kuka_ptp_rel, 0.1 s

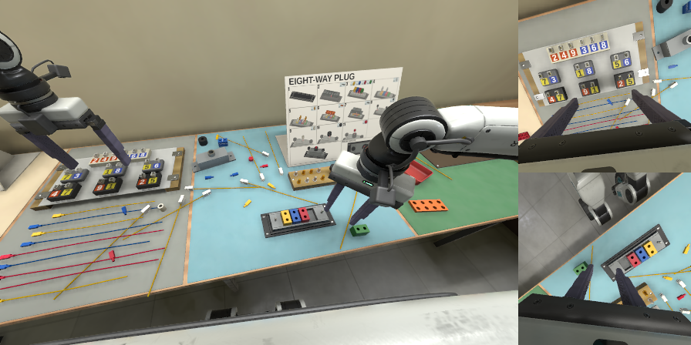R joints 102 63 -103 133 -88 84 -70, 330 -235 84, 1 0 -100, 64 76 1, 54. L joints 120 54 -124 82 108 -84 22, 510 390 147, 0 0 -100, 0 -100 0, 128. Torso joints 281. Base. Head -6 50. Camera 147 -8 484, 64 -6 -76, -10 -100 0

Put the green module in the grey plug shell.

R: PTP_REL {A1 0.03, A2 2.67, A3 0.10, A4 0.94, A5 -0.31, A6 0.35, A7 -5.81}
